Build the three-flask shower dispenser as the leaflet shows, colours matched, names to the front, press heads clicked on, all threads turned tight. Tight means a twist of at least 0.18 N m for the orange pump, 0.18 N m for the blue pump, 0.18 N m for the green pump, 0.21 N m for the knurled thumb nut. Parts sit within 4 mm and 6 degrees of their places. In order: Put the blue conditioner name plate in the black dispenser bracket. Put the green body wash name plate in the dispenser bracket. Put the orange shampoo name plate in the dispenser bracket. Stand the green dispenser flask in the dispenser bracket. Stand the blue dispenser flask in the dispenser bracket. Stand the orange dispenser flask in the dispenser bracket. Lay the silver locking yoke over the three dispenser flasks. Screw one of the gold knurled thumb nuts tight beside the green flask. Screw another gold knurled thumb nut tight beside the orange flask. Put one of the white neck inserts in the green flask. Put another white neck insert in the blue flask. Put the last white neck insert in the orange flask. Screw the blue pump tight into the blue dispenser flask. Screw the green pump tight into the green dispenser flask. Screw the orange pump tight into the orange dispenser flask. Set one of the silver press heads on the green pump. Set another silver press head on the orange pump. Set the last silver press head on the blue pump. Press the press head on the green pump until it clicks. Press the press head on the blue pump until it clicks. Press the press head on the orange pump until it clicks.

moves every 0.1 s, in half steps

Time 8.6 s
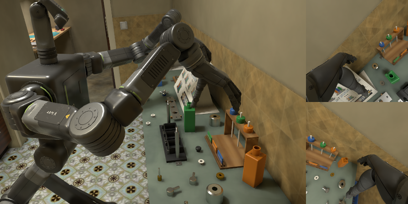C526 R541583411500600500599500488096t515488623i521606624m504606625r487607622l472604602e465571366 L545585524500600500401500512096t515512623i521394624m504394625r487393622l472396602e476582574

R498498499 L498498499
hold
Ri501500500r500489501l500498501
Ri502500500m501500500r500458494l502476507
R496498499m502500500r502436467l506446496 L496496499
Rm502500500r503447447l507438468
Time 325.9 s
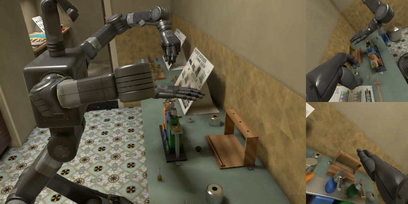C526 R522615467547588497588453491030t556604574i526643597m504653602r482644598l460623585e486558397 L514583530500600500463500593036t515479624i524428626m507427625r490460566l478461559e449547601

R497550497
R497538497
R498530499
R498530499
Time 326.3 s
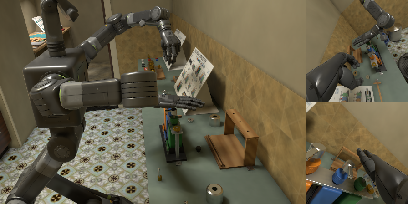C526 R522625467547588497588453491030t556604574i526643597m504653602r482644598l460623585e488563398 L514583530500600500463500593036t515479624i524428626m507427625r490460566l478461559e448547602

R498530499
R498528499
R497526497
R496524499
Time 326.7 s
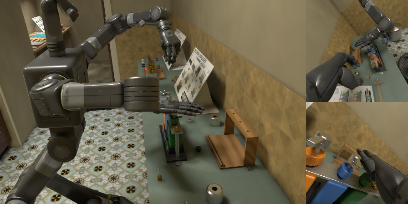C526 R522630467547588497588453491030t556604574i526643597m504653602r482644598l460623585e489567400 L514583530500600500463500593036t515479624i524428626m507427625r490460566l478461559e448547602

R496528499
R497528497
hold
hold
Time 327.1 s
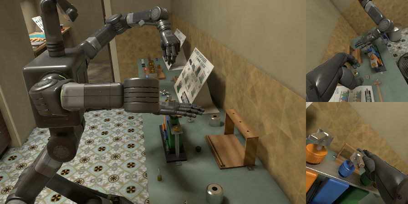C526 R522632467546589497588454491030t556604574i526643597m504653602r482644598l460623585e489568400 L514583530500600500463500593036t515479624i524428626m507427625r490460566l478461559e449547601

hold
R497500497
R497482497
R499466502
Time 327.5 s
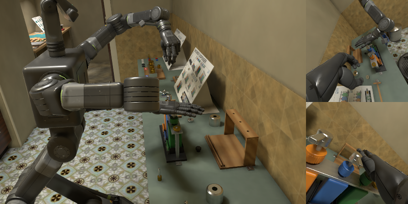C526 R521631467545589497589455491030t556604574i526643597m504653602r482644598l460623585e489567399 L514583530500600500463500593036t515479624i524428626m507427625r490460566l478461559e449547601

R498458509
R493466533
R492478561e517476568 Le499500502
R492494573e521474592
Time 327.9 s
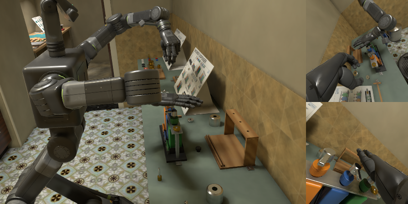C526 R521624474546589497588454491030t556604574i526643597m504653602r482644598l460623585e490562406 L514582530500600500463500593036t515479624i524428626m507427625r490460566l478461559e448547602

R493506572e514480594
R495518545e507486568
R495524516e505498535
R496528499
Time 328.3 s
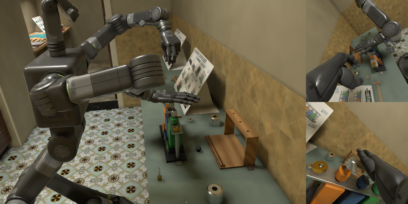C526 R520628484547588497588453491030t556604574i526643597m504653602r482644598l460623585e493559421 L514583531500600500463500593036t515479624i524428626m507427625r490460566l478461559e449547602

R498526496
R500526497
R498528499
R497528497
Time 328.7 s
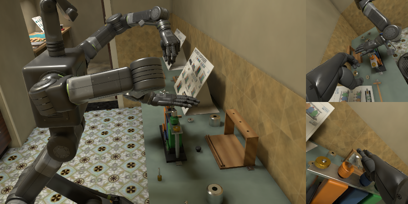C526 R520631484547588497588453491030t556604574i526643597m504653602r482644598l460623585e493562422 L514582530500600500463500593036t515479624i524428626m507427625r490460566l478461559e449547601

hold
hold
hold
R498500496
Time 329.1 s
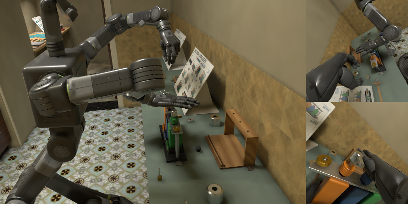C526 R520632484546589497588453491030t556604574i526643597m504653602r482644598l460623585e493562422 L514583530500600500463500593036t515479624i524428626m507427625r490460566l478461559e449547601

R500482497
R500466500
R496458507
R493466533
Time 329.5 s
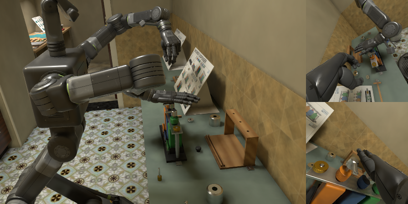C526 R520626485546589497588454491030t556604574i526643597m504653602r482644598l460623585e493559421 L514583531500600500463500593036t515479624i524428626m507427625r490460566l478461559e449547602

R490478559
R493494572
R493506569
R493518543
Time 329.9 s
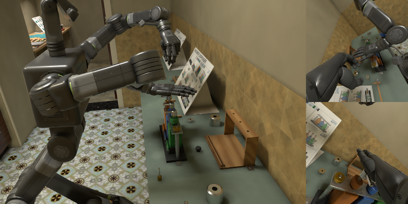C526 R519624498547588497588453491030t556604574i526643597m504653602r482644598l460623585e493560435 L514583531500600500463500593036t515479624i524428626m507427625r490460566l478461559e449547602

R497526516
R498528499
R498528496
R497526497
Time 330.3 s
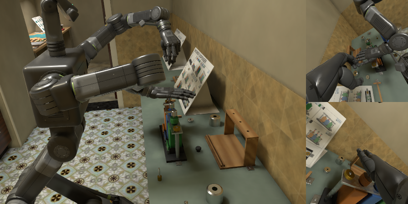C526 R519630502547588497588453491030t556604574i526643597m504653602r482644598l460623585e493563438 L514583530500600500463500593036t515479624i524428626m507427625r490460566l478461559e449547601

R496528499
R497526497
hold
R498518496
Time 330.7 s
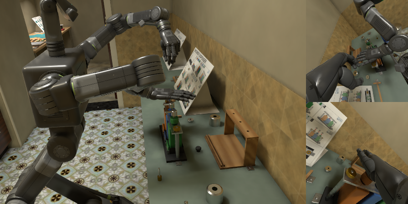C526 R519632502546589497588453491030t556604574i526643597m504653602r482644598l460623585e493564438 L514583530500600500463500593036t515479624i524428626m507427625r490460566l478461559e449547601

hold
R498514496
R498500496
R498480496
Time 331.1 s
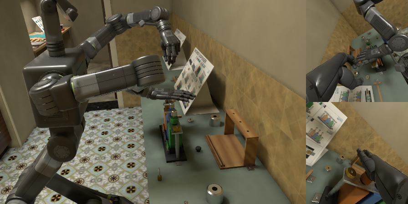C526 R518632502546589497588454491030t556604574i526643597m504653602r482644598l460623585e493564438 L514583530500600500463500593036t515479624i524428626m507427625r490460566l478461559e449547601

R499452492
R500432482
R498434452
R498444423
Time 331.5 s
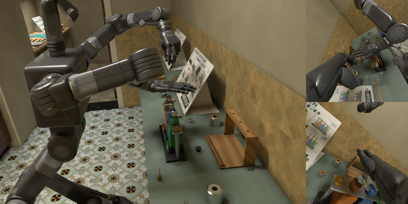C526 R519620497547588497588453491030t556604574i526643597m504653602r482644598l460623585e492556431 L514583531500600500463500593036t515479624i524428626m507427625r490460566l478461559e449547601

R501456408
R501464403
R502470406
R498474413
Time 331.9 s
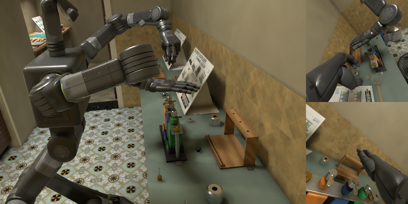C526 R519612477547588497588453491030t556604574i526643597m504653602r482644598l460623585e488549410 L514583530500600500463500593036t515479624i524428626m507427625r490460566l478461559e449547601

R498476429
R500480443
R500488459
R499492473
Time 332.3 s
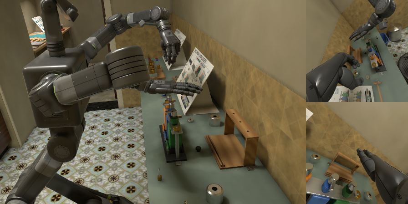C526 R519608464547588497588453491030t556604574i526643597m504653602r482644598l460623585e482547396 L514583530500600500463500593036t515479624i524428626m507427625r490460566l478461559e449547602

hold
R498496496
hold
hold
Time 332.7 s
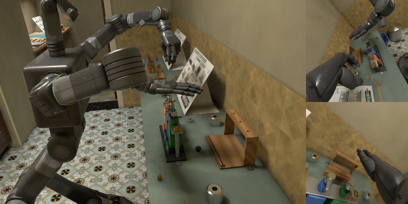C526 R519608463547588497588453491030t556604574i526643597m504653602r482644598l460623585e481547394 L514583530500600500463500593036t515479624i524428626m507427625r490460566l478461559e449547602

hold
hold
hold
hold
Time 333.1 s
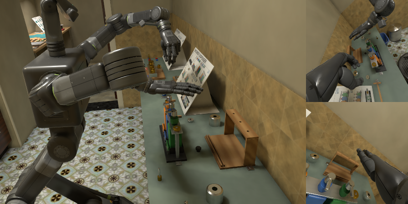C526 R519608463547588497588453491030t556604574i526643597m504653602r482644598l460623585e481547394 L514583530500600500463500593036t515479624i524428626m507427625r490460566l478461559e449547602

hold
hold
hold
hold
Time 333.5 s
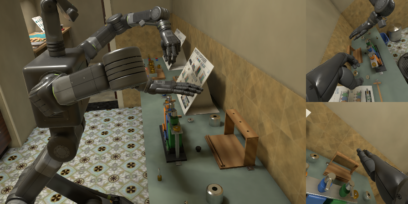C526 R519608463547588497588453491030t556604574i526643597m504653602r482644598l460623585e481547394 L514583530500600500463500593036t515479624i524428626m507427625r490460566l478461559e449547602

done
